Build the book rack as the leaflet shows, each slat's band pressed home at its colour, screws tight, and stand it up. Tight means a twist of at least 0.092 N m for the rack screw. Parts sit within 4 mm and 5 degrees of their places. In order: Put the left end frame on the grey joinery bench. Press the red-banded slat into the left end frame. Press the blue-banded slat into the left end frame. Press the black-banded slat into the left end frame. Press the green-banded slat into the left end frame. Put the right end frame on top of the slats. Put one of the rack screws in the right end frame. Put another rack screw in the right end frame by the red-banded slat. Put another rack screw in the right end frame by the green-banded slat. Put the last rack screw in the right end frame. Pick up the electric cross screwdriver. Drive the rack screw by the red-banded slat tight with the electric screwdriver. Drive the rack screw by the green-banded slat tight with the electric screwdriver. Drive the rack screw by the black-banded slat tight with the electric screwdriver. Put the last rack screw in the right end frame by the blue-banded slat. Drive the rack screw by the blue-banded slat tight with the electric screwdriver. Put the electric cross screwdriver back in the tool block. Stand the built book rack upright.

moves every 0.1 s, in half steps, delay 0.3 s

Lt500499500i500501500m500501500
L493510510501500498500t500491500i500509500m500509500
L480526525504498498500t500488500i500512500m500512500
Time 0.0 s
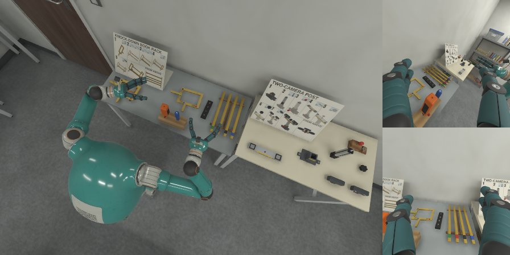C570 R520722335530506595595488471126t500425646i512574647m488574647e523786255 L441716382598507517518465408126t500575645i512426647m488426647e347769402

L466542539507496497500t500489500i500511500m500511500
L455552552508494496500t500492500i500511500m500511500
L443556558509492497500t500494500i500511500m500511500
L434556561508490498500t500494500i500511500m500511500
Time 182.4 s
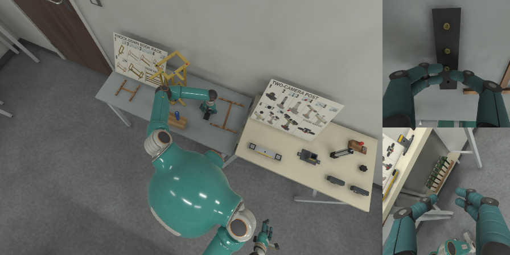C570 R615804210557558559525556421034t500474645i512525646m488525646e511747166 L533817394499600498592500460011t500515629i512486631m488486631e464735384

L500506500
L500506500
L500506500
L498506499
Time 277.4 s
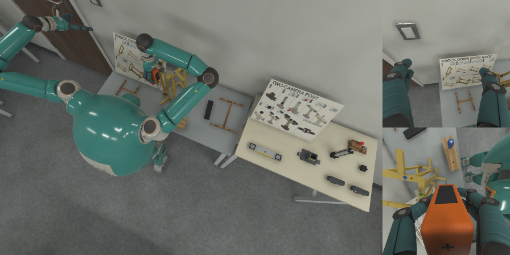C570 R455714399500600501442501418035t500474645i512526646m488526646e520673368 L349698473545558568583500445126t500575645i512426647m488426647e278682375

R534460511495494494500e497478486 L553498497512512501500t500488500i500512500m500512500
R548446518491492492500t500533485i500471489m500473491e493454471 L574500495516518501500t500488500i500512500
R558436528491492489500e484440467 L589500498520522499500t500490500i500511500m500511500
R561436542491496492500e478446475 L596500498521522498500t500493500i500511500m500511500
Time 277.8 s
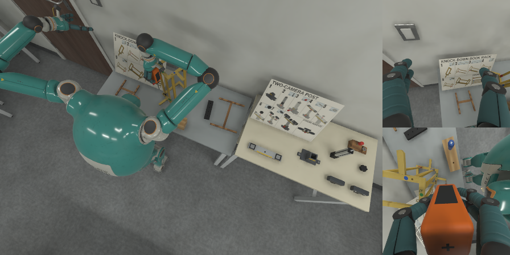C570 R456713400501600500443501418035t500474645i512526646m488526646e520672367 L351698472547556568582501443126t500574646i512427647m488427647e278682376

R561442556493500495500e475456487 L600500499523524499500t500494500i500511500m500511500
R564450569496504499500e469460496 L606500498524526500500t500495500i500511500m500511500
R564456573499506502500e463460501 L604498496524526500500t500494500i500511500m500511500
R562468576502504504500e463472511 L602500497522524500500t500493500i500511500m500511500
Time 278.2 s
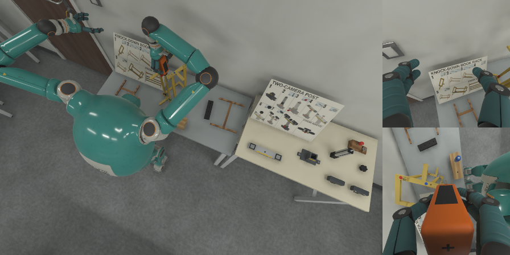C570 R468700406508600494447499415035t500474645i512526646m488526646e517661361 L370698472557547568573510432101t500560646i512442647m488442647e280681386

R558472578508504506500e466482518 L602498497523524499500t500492500i500511500m500511500
R551482574513504506500e480502525 L600500499524526500500t500491500i500512500m500511500
R542494563514504507500e491510523 L600500499524528500500t500491500i500512500m500512500
R524518539509502504500 L598502499526526498500t500491500i500505500m500506500
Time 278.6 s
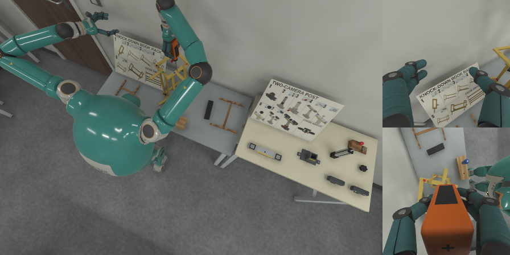C570 R482690421505599491445496417035t500474645i512526646m488526646e510654362 L394697472569536563558523422080t500553646i512456647m488456647e286682403

R507530515 L592504497526526498500t500491500i500506500m500506500
R501524503 L584508497524528500500t500489500
L575508501526528498500t500499499i500502499m500502499
L570512500526528498500t500491498i500508498m500509498
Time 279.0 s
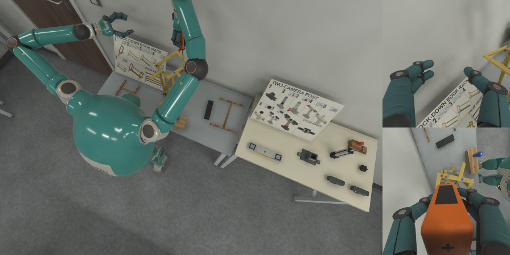C570 R491690435500600499443499418035t500474645i512526646m488526646e507655366 L417697471581525553542538418057t500542646i512468647m488468647e297685421

L563516500524526500500t500496500i500501500m500501500
L552516502524526500500t500495500
L545516502526526498500t500494499i500502500m500502500
L536516501526526498500t500499500i500498500m500499500
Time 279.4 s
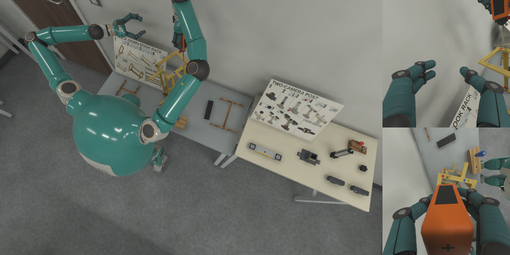C570 R491693435501600499443500418035t500474645i512526646m488526646e509656366 L435699471591516538524554420045t500535645i512473646m488473646e309692433

L532518500524528500500
L528520502524528500500
L525522503524526500500e533498515
L519524504524526500500m500499500
